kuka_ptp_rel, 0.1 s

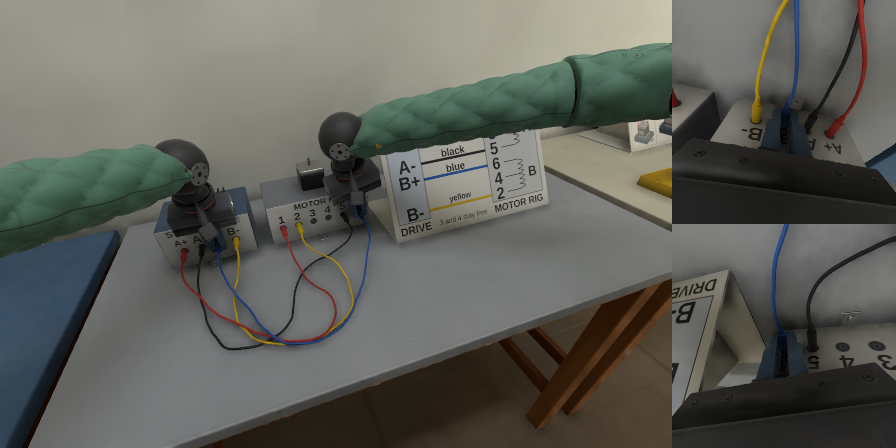R joints 96 4 -103 73 -98 84 -118, 888 168 54, 24 -18 -96, -13 97 -21, 11. L joints 107 61 -117 96 87 -66 42, 849 486 54, 25 3 -97, -12 99 0, 10. Torso joints 606. Camera 314 297 444, 81 -10 -58, -18 -98 -7

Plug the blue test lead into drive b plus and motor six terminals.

R: PTP_REL {A1 0.09, A2 0.09, A3 -0.03, A4 0.25, A5 -0.11, A6 -0.01, A7 0.25}
R: GRIP(0.0)
L: PTP_REL {A1 0.05, A2 0.09, A3 -0.01, A4 0.16, A5 -0.12, A6 -0.01, A7 0.13}
L: GRIP(0.0)
